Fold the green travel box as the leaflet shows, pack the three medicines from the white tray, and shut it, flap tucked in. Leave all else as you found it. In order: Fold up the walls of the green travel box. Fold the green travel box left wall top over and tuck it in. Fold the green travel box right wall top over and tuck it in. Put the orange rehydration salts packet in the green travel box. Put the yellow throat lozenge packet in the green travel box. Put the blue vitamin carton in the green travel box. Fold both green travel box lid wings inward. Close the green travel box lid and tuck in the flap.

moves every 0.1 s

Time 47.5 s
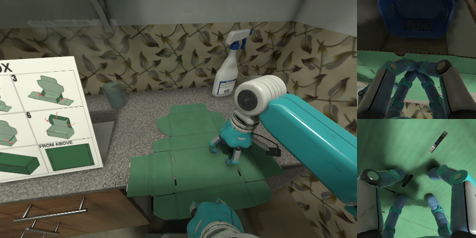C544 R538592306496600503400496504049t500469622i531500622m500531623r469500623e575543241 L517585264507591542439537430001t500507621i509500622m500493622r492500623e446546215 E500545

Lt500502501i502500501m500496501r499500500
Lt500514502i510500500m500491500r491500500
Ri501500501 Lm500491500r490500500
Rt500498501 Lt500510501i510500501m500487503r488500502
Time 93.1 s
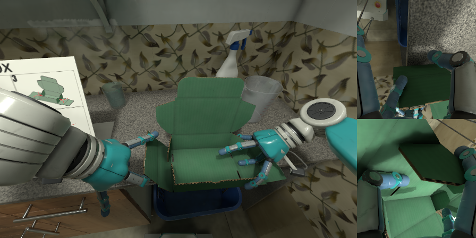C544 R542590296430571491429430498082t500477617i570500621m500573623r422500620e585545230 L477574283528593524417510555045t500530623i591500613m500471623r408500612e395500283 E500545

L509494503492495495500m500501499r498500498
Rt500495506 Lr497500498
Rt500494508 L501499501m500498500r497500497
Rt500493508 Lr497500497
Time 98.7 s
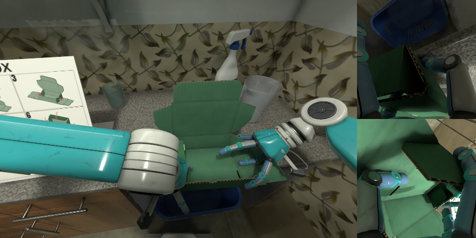C544 R542589296430571491429430499083t500476618i569500622m500573623r424500621e585545230 L498591287511595531408521468023t500517620i584500617m500480619r405500609e421526272 E500545

hold
Rt500496505 Lt500484490i498500501m500520492
Rt500497507
Rt500496508 Lt500483489i497500502
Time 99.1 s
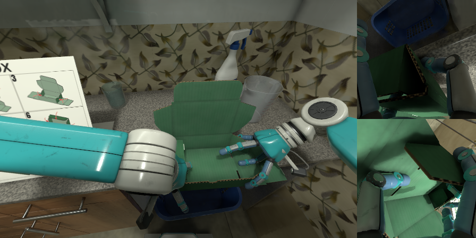C544 R543590296431572491428431499079t500480620i568500622m500573623r424500622e585545229 L498591287512594531408522468022t500517620i582500618m500481618r404500609e420526272 E500545

Rt500492507 L502498497t500482488m500521491
Rt500486505
Rt500480503r503500501 Lt500480487i498500501m500523490
L502498497500505498500
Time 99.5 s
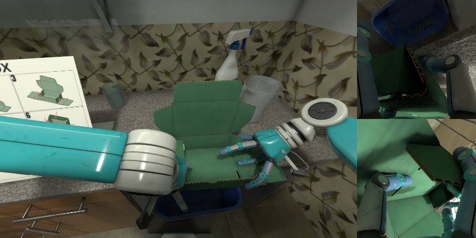C544 R543590296430571491429430499077t500482621i568500622m500573623r425500622e585545229 L498591287512594531408522468021t500516620i580500620m500482617r404500609e420526272 E500545

L502498498501505495500t500479485i498500501m500524489
L501498499502505492500
L500499500502505490500t500478483i498500501m500524488
L501499500502505491500
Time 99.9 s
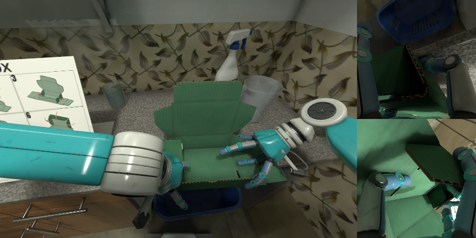C544 R543590296430571490429430499079t500481620i568500622m500573623r424500622e585545230 L498591287519593531410530468019t500516620i579500621m500483617r404500609e416526271 E500545

Rt500488502 L501499500501505494500t500477482i498500501m500524488
Rt500484502
Rt500480501 Lt500477482i498500501m500523490r505500504
Rt500478502
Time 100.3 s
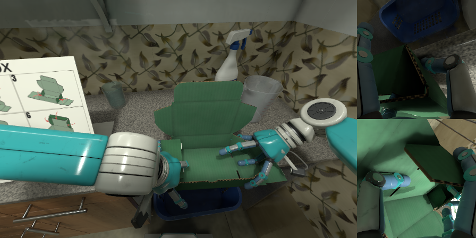C544 R543590296430571490429430499080t500479618i568500622m500573623r424500621e585545230 L497591287523592531411533469019t500516619i577500621m500483616r404500609e414526270 E500545

Rt500475503
Rt500473505
hold
hold
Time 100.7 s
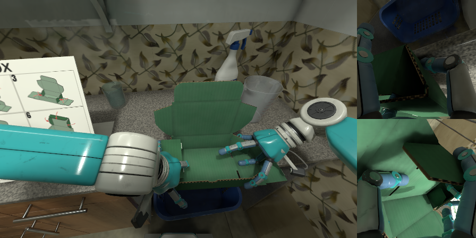C544 R542589296430571490429430499083t500477618i568500622m500573623r424500621e585545230 L497591287523592531411533469019t500516619i576500622m500483617r404500609e414526270 E500545

L502499500502504494500
L501500500502504491500
L500500500502504490500
L500500501502504491500
